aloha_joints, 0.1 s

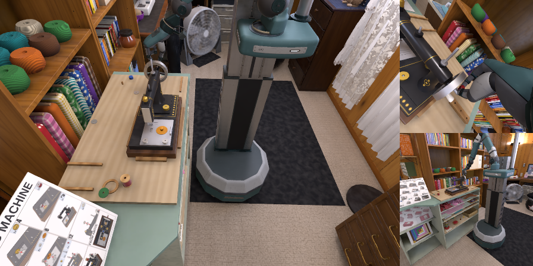R joints 82 23 134 -15 -6, 137 -451 1105, -6 -4 -100, 23 -97 2, 1, tips 17 35 124, 17 58 125, 6 45 63. Torso joints 838. Base. Camera 973 -258 1606, -66 0 -75, -2 100 2
[1.426, 0.401, 2.338, -0.268, -0.107, 0.01, 0.017, 0.035, 0.124, 0.017, 0.058, 0.125, 0.006, 0.045, 0.063, 0.838, 0.000, 0.000, 0.000]

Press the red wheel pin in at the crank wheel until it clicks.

[1.428, 0.411, 2.337, -0.273, -0.097, 0.00, 0.018, 0.051, 0.119, 0.019, 0.042, 0.119, 0.006, 0.045, 0.063, 0.838, 0.000, 0.000, 0.000]
